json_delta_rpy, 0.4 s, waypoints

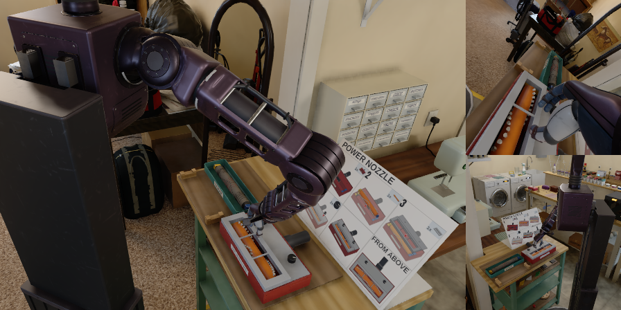R 241 -314 105, 1 0 -100, 80 60 0, 32, tips 13 20 104, 19 64 105, 5 65 104, -9 34 54, -18 33 49. Base. Camera -481 -496 854, 78 29 -56, 37 -93 4

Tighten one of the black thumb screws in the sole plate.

{"arm": {"position": {"x": 19.5, "y": -1.6, "z": 1.4}, "rotation": {"roll": 0.1, "pitch": 0.0, "yaw": 50.2}, "grip": 0.57, "thumb": {"thumb_x": 0.0, "thumb_y": -10.0, "thumb_z": 1.0}, "index": {"index_x": 1.0, "index_y": 4.0, "index_z": 1.0}, "middle": {"middle_x": 0.0, "middle_y": 4.0, "middle_z": 1.0}, "ring": {"ring_x": 0.0, "ring_y": 0.0, "ring_z": 1.0}, "little": {"little_x": 0.0, "little_y": 0.0, "little_z": 1.0}}, "base": {"forward": 0.1, "left": 0.0, "turn_left": 0.0}}
